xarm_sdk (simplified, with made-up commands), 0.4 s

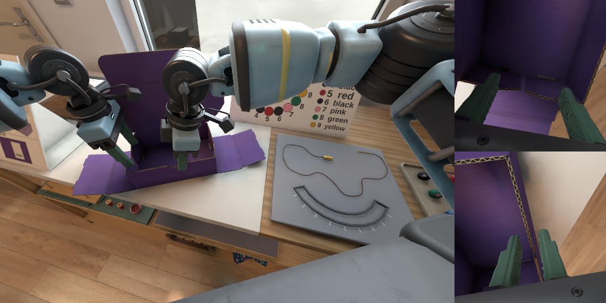R 480 39 905, -1 26 -97, -100 -4 0, 22. L 545 171 902, -2 -13 -99, -100 -1 2, 70. Base. Head -13 49. Camera 214 -17 1226, 64 -14 -76, -22 -98 0
right.set_servo_cartesian([479.7, 39.3, 905.4, 179.9, 14.8, -88.0])
right.set_gripper_position(166)
left.set_servo_cartesian([544.8, 171.2, 902.0, 178.6, -7.3, -89.4])
left.set_gripper_position(539)
base.move(0.0, 0.0, 0.0)
head.move(-12.6, 49.3)

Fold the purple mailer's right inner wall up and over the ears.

right.set_servo_cartesian([504.5, -30.3, 926.6, 183.4, 11.7, -67.9])
right.set_gripper_position(131)
left.set_servo_cartesian([543.4, 172.5, 893.2, 177.2, -7.1, -89.2])
left.set_gripper_position(536)
